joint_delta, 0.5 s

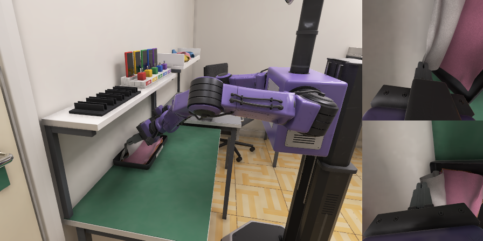R joints 80 39 82 94 4 65 157, 691 -156 824, 85 -1 -53, -53 1 -85, 2. L joints 102 15 52 87 -131 -60 35, 687 54 823, 85 -2 -52, -52 1 -85, 2. Torso joints 647. Base. Camera 310 873 1254, 18 -92 -35, -98 -19 2

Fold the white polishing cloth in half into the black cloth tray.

R509506491517606526436498 L511505492525608523435498 B500500500
